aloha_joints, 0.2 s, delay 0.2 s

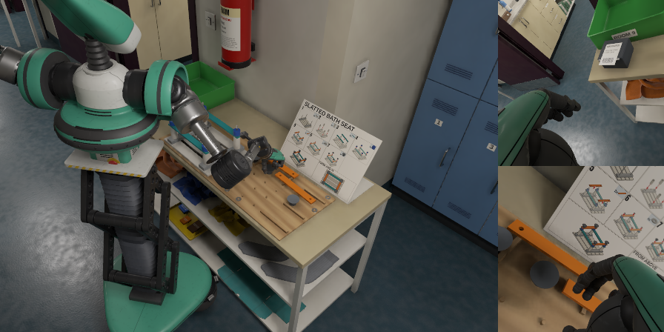R joints -43 42 20 106 20 -43 51, 286 -506 96, 2 5 -100, 79 -62 -1, 40, tips 15 19 125, 24 74 125, 6 74 125, -10 40 66, -21 39 60. L joints 23 123 -50 138 56 -24 58, 328 378 331, 0 0 -100, -100 -1 0, 96, tips 15 12 123, 21 -106 124, 4 -106 125, -13 -107 122, -28 -104 102. Torso joints 419. Base. Camera -1022 -634 1220, 75 13 -65, 18 -98 2
[0.403, 2.151, -0.877, 2.406, 0.986, -0.412, 1.015, 1.00, 0.015, 0.012, 0.123, 0.021, -0.106, 0.124, 0.004, -0.106, 0.125, -0.013, -0.107, 0.122, -0.028, -0.104, 0.102, -0.756, 0.736, 0.343, 1.856, 0.341, -0.742, 0.896, 0.41, 0.015, 0.019, 0.125, 0.024, 0.074, 0.125, 0.006, 0.074, 0.125, -0.010, 0.040, 0.066, -0.021, 0.039, 0.060, 0.419, 0.000, 0.000, 0.000]

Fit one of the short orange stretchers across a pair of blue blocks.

[0.404, 2.151, -0.879, 2.406, 0.983, -0.412, 1.016, 1.00, 0.015, 0.012, 0.123, 0.021, -0.106, 0.124, 0.004, -0.106, 0.125, -0.013, -0.107, 0.122, -0.028, -0.104, 0.102, -0.755, 0.920, 0.317, 1.511, 0.636, -0.461, 0.742, 0.41, 0.015, 0.020, 0.125, 0.024, 0.074, 0.125, 0.006, 0.074, 0.125, -0.010, 0.040, 0.066, -0.021, 0.039, 0.060, 0.420, 0.000, 0.000, 0.000]
